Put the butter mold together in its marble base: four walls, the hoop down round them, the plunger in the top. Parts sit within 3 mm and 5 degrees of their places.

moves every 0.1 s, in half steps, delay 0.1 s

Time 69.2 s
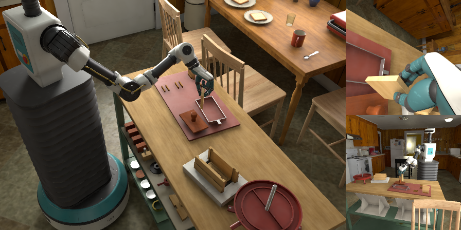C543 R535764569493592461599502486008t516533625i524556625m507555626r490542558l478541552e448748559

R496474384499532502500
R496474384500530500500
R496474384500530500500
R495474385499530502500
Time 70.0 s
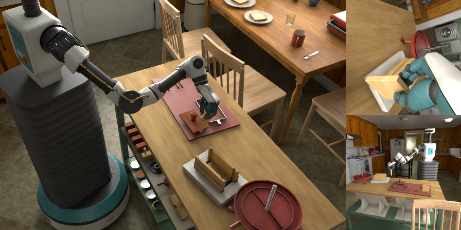C543 R534756523475591467584503445008t516533625i524556625m507555626r490542558l478541552e454735524

R495478383500530500500
R494490390500530500500
R495504398500528500500
R496522425498520499500
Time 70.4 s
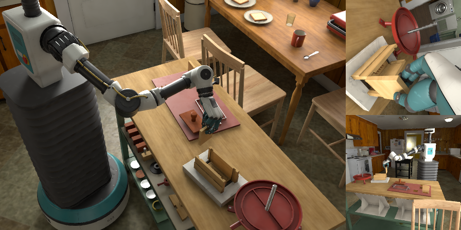C543 R534754499468591473570504429008t516533625i524556626m507555626r490542558l478541552e454723508

R496532458498512499500
R496530486
R496514499
hold
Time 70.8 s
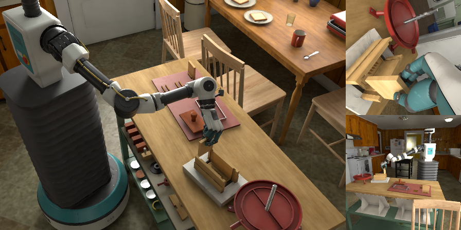C543 R534760491466591476565504424008t516533625i524556626m507555626r490542558l478541552e453722506

hold
hold
R500496500501496498500
R503498500501494498500
R502498501
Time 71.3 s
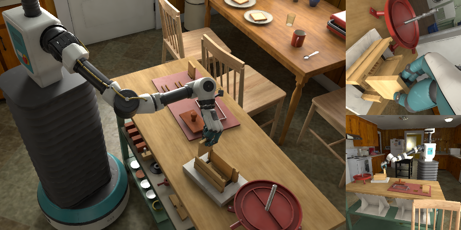C543 R534760491467591476565504424008t516533625i524556626m507555626r490542558l478541552e453722506

R499502502t500510497m499496499r499501500
R497506500
R496508502
R496510502
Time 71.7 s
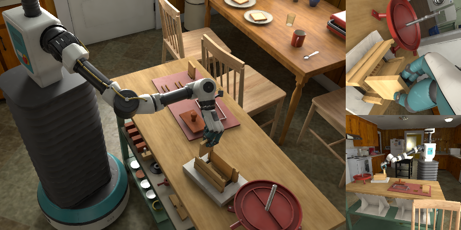C543 R534761491468591475567504426008t515533625i524556626m506556627r490542558l478541552e453722506

R496510502
R496506499
hold
hold
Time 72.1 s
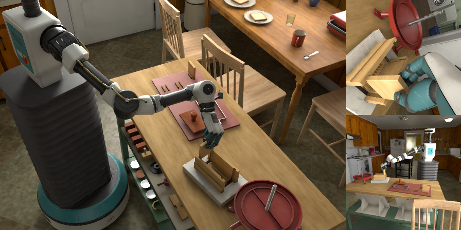C543 R534764491468591475567504426008t515533625i524557626m506556627r489542558l478541552e453723507

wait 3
R496494502
hold
hold
R496496502
hold
hold
R496508502
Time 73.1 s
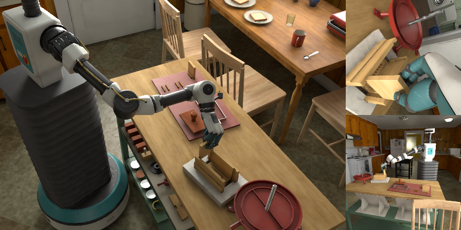C543 R534764491468591475567503426008t515533625i524557626m506556627r489542558l478541552e453723507

R496522502
R496536502
R496542502
R496542502
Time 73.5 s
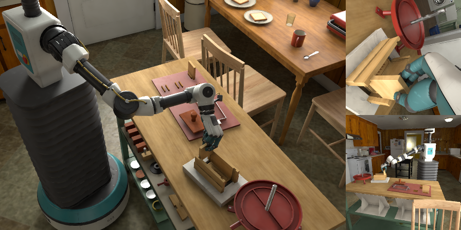C543 R534768491468591475567504426008t515533625i524557626m506556627r489542558l478541552e452726509

R496540502
R497534500
R497528500
R496520502
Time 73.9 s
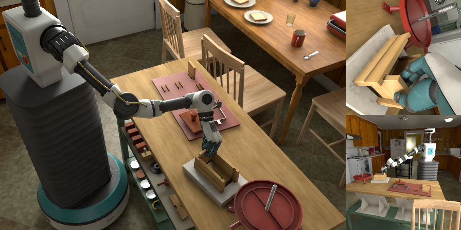C543 R534777491467591475567504426008t515533625i524557626m506556627r489542558l478541552e452730512

R496518502
R497514500i499495498m500495497
R497514500
R496508502
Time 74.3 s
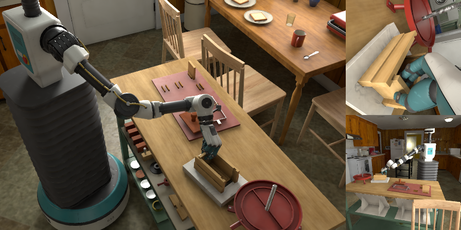C543 R534782491467591475567504426008t515533625i524556626m506555626r489542558l478541552e452732515

R496500502
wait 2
Rt500505499i499498499m500498499
R497494500t499500500i500500501m500499500
Rt500498500i500502500m500502500
Rt500496500i500504500m500504500
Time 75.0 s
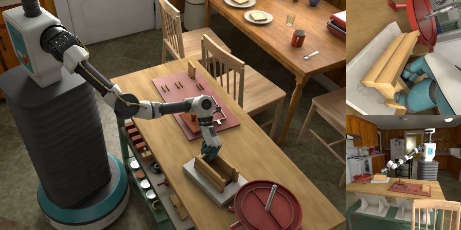C543 R534783491468591475567504426009t515532625i524557626m507556626r489542558l478541552e452733515

Rt500490499i501512499m500514499r500500502l500500502
Rt500488500i500514500m500516500r500500503
Rt500493500m500511500r500498506l501498505
Rm500504500
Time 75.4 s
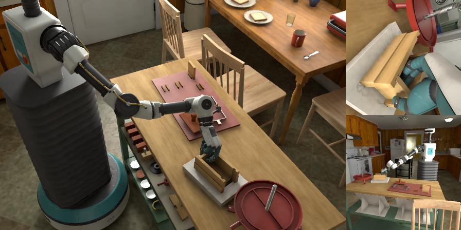C543 R534783491468591475567504426030t515523624i524568625m507568626r490542559l478541554e452733515

Rl500500503
Rr500500502l500500502
Rr500500502
hold
Rl501500501
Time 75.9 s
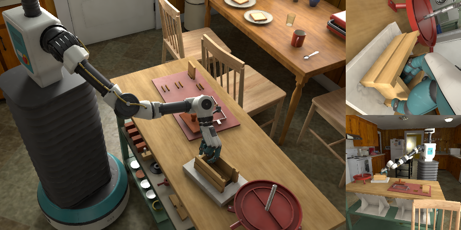C543 R534783491468591475567504426037t515521625i524572626m507572626r490540566l478539559e452733515

hold
R496482502
R496460502
R496444517501496498500
R493442546504490495500
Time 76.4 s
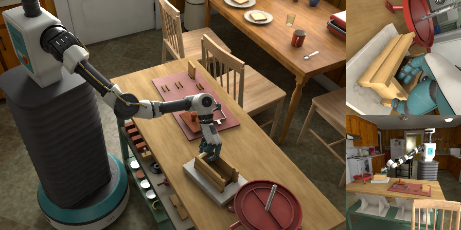C543 R534778492468591475567503426037t515521625i524572626m507572626r490540566l479539559e452732514

R491452578506484492500
R491470601509480492500
R491486613511476493500
R490496618512474492500
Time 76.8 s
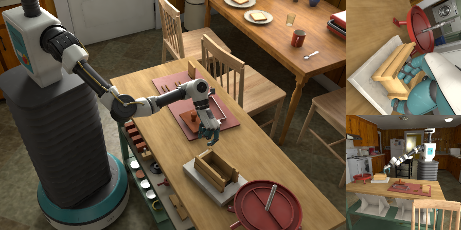C543 R533771508476594476575503434037t515521625i524572626m507572626r490540566l479539559e450730508

R490498618512474492500
R488498616513476493500
R490496618515476491500
R491496616515474491500
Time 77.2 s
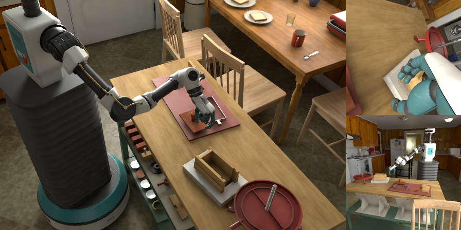C543 R532771531485597480586503449037t515521625i524572626m507572626r490540566l479539559e447737514

R491498616516474493500
R491498616516474493500
R491496616516474493500
R491498616515474494500
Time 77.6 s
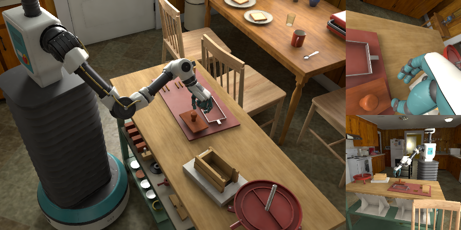C543 R531771555493599489594503466037t515521625i524572626m507572626r490540566l479539559e445746526

R492496615517474495500
R491498613517476495500
R492496615517476495500
R492498615515474497500
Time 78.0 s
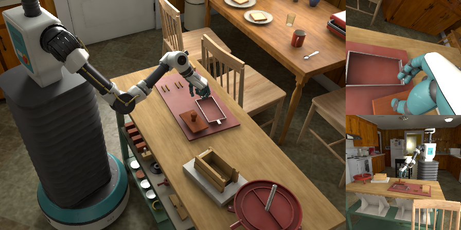C543 R529771579498600499599502483037t515521625i524572626m507572626r490540566l479539559e443752542

R492498612517474498500
R491498613517474498500
R492496612517476498500
R492496615517476498500
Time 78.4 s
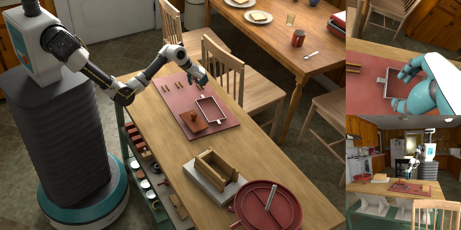C543 R528771603498600510600502502037t515521625i524572626m507572626r490540566l479539559e441754558

R492496615517476501500
R492498615517474501500
R492496612517474501500
R491498613517476501500
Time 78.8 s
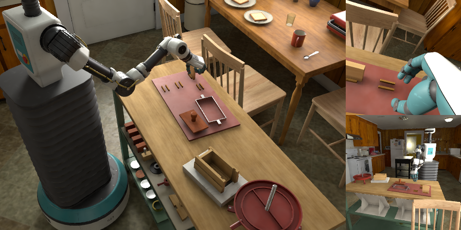C543 R527772626494598520598502519037t515521625i524572626m507572626r490540566l479539559e440751572

R493498610516478503500
R494502603514478501500
R495506583512482502500
R493512559509488502500
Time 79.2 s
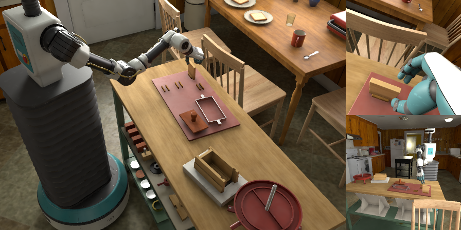C543 R526772648489595529594501535037t515521625i524572626m507572626r490540566l479539559e441745584

R494510533507492501500
R497504513
hold
R498496499
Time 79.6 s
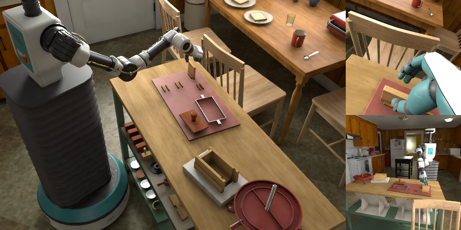C543 R525774655486594532592500540037t515521625i524572626m507572626r490540566l479539559e442742588

hold
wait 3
R498498499
hold
hold
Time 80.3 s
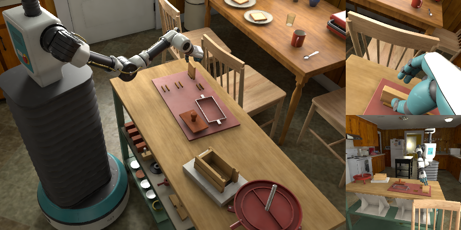C543 R526775655486594532592500540037t515521625i524572626m507572626r490540566l479539559e442742588

hold
R496510499t500506500i500494500m500494500
R497524500498502499500
R496534499t500506500i500494500m500494500
R497532500t500505500i500494500m500494500
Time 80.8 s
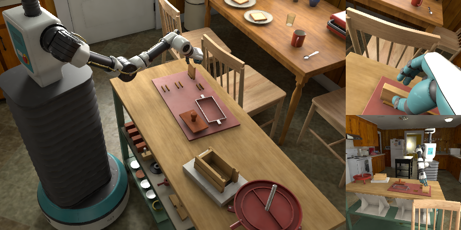C543 R526778654487594531592500539026t515526625i524567626m507567626r490540566l479539559e441742588

R497528500t500505500i500494500m500494500
R497520500t500505500i500494500m500494500
R497510500t500505500i500494500m500494500
Rt500505500i500494500m500494500
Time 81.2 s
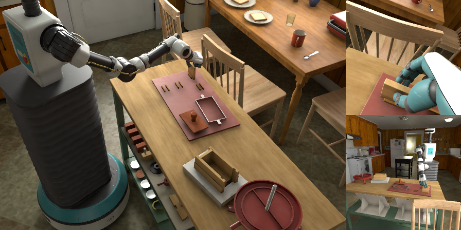C543 R526784654487594531592500539013t515532625i524560626m507560626r490540566l479539559e441742588

Rt500505500i500494500m500494500
Rt500503499i500498499m500498499
Rt500508497i499497498m499497497r500500499l500500499
Rt501510496i499497498m499497497r500500497l500500497
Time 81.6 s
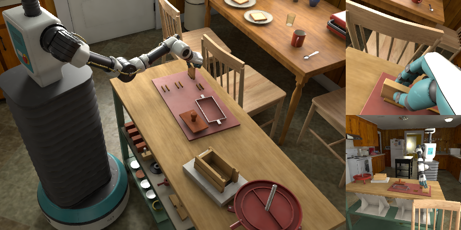C543 R526784654487594531592500539009t515532625i524556626m507557626r490540566l479539559e441743588

Rt501510497i499496499m499495498
Rt501509498i499495499r500500497l501500497
Rr500500497
Rl501501498
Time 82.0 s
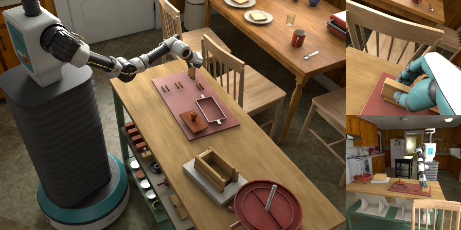C543 R526784654487594531592500539008t515534625i524556626m506557626r490540562l479539556e441743588

Rr500500497l500501498
hold
hold
R497472500r500501498l500501499
R497450500
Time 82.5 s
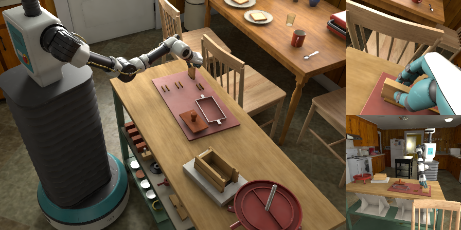C543 R526784654487594531592500539008t515533625i524556626m506557626r490540559l479540553e441743588

R497440500
R496448499
R497466500
hold
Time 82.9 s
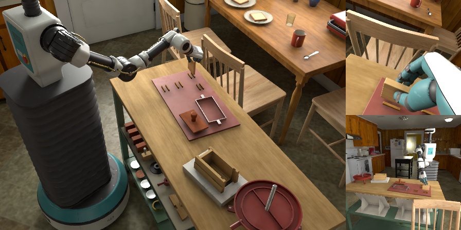C543 R526774654487594531592500539008t515533625i524556626m506556626r490541558l478541553e441742588

hold
B500500499
B500497490
B499492474
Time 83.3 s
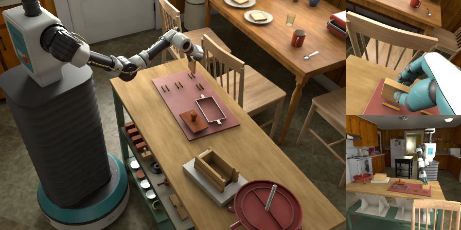C543 R526774654487594531592500538008t515533625i524556626m506556626r490541558l478541553e441741588

B498487457
R501496493 B497484444
B496482437
B496482437
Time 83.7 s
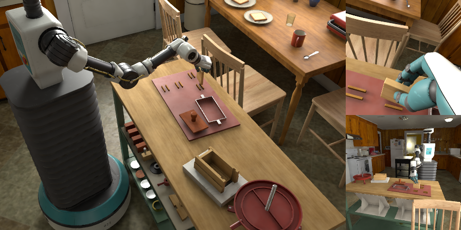C543 R538774625492594533597500525008t515533625i524556626m506556626r490541558l478541553e445742574

B497484445
B498487456
B499492473
hold
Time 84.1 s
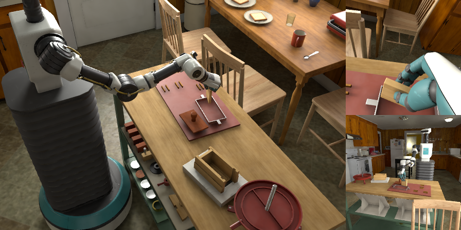C543 R546773591497594534599500510008t515533625i524556626m506556626r490541558l478541553e446742554

hold
hold
hold
hold
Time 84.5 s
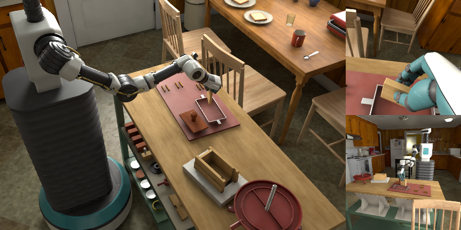C543 R546773591497594534600500510008t515533625i524556626m506556626r490541558l478541553e446741553

hold
hold
hold
hold
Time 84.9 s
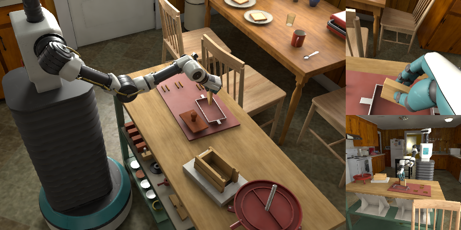C543 R546774590497594534600500510008t515533625i524556626m506556626r490541558l478541553e446741552

R498492480500504500500
R501486454500510500500
R502482427500516500500
R502478412499520502500
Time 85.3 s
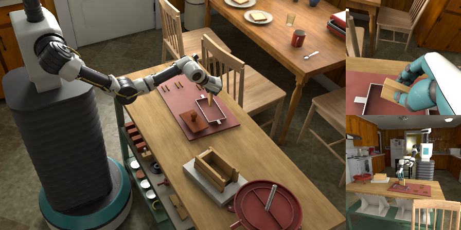C543 R546772585498594534600500505008t515533625i524556626m506556626r490541558l478541553e446743550

R504476400499522502500
R503474394500524500500
R504474393500524500500
R503474392499526502500
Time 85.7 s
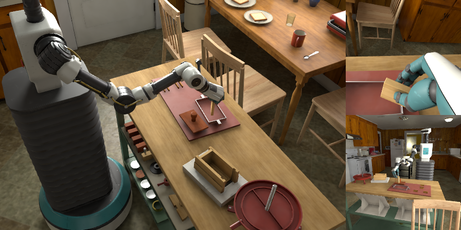C543 R548768564503594534599500489008t515533625i524556626m506556626r490541558l478541553e445746538

R504472393499526502500
R504474393499524502500
R504472393500524500500
R503474392500526500500
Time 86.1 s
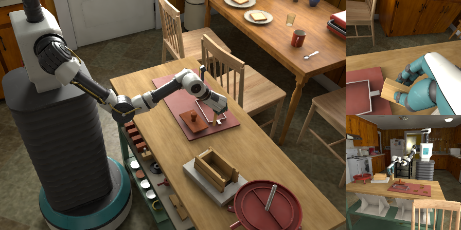C543 R550764542508594532596501472008t515533625i524556626m506556626r490541558l478541553e446745524

R503472392499526502500
R503472392499524502500
R504474393499524502500
R504474393500526500500
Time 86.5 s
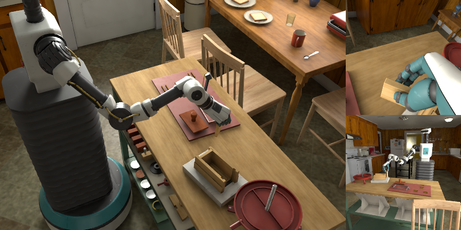C543 R551759520513594530590502456008t515533625i524556626m506556626r490541558l478541553e446742510

R505472396500526500500
R503472392500526500500
R503472394500524500500t500509498i499494498m500496499r500501499
R503474392500526500500
